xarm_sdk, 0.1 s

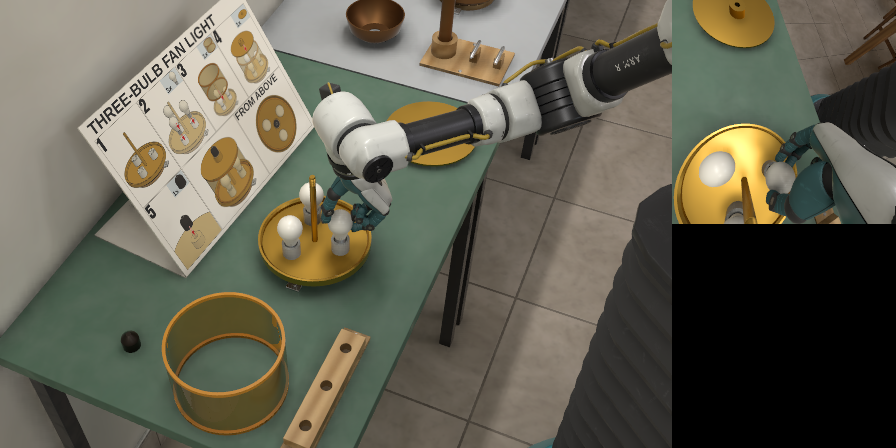R 353 -483 101, 45 -13 -88, -87 14 -47, 35, tips 15 22 125, 24 71 126, 6 72 125, -10 40 65, -21 39 59. Base. Camera 731 347 1115, -27 -61 -75, -91 41 -1
arm.set_servo_cartesian([353.2, -483.2, 100.8, -152.2, -2.9, -100.8])
arm.set_gripper_position(307)
arm.move_thumb(15.3, 22.0, 124.5)
arm.move_index(23.7, 71.0, 125.7)
arm.move_middle(6.4, 72.3, 125.4)
arm.move_ring(-10.0, 40.2, 65.2)
arm.move_little(-21.4, 39.0, 59.4)
base.move(0.0, 0.0, 0.0)

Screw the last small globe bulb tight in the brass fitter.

arm.set_servo_cartesian([354.1, -482.1, 101.2, -152.3, -2.8, -120.8])
arm.set_gripper_position(164)
arm.move_thumb(16.3, 39.0, 120.5)
arm.move_index(22.7, 64.0, 123.7)
arm.move_middle(6.4, 63.2, 122.4)
arm.move_ring(-10.0, 40.0, 62.6)
arm.move_little(-20.5, 39.0, 56.8)
